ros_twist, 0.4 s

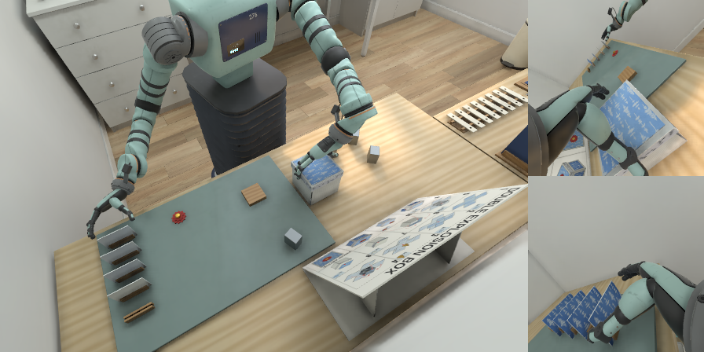R 287 -645 68, 95 -23 -22, -23 -97 3, 81, tips 13 -16 100, 18 95 101, 3 96 102. L 534 -90 102, 0 0 -100, 18 98 0, 81, tips 13 30 91, 18 -108 91, 3 -109 93. Base. Camera 850 -494 740, -49 34 -80, 63 77 -7

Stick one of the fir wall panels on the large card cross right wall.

right_twist: {linear: {x: 0.046, y: -0.009, z: -0.039}, angular: {x: 0.01, y: 0.01, z: 0.00}}
right_gripper: {position: 0.081}
right_thumb: {thumb_x: 0.000, thumb_y: 0.000, thumb_z: 0.000}
right_index: {index_x: 0.000, index_y: 0.000, index_z: 0.000}
right_middle: {middle_x: 0.000, middle_y: 0.000, middle_z: 0.000}
left_twist: {linear: {x: 0.000, y: 0.000, z: -0.017}, angular: {x: 0.00, y: 0.00, z: 0.00}}
left_gripper: {position: 0.081}
left_thumb: {thumb_x: 0.000, thumb_y: 0.000, thumb_z: 0.000}
left_index: {index_x: 0.000, index_y: 0.000, index_z: 0.000}
left_middle: {middle_x: 0.000, middle_y: 0.000, middle_z: 0.000}
cmd_vel: {linear: {x: 0.000, y: 0.000}, angular: {z: 0.000}}
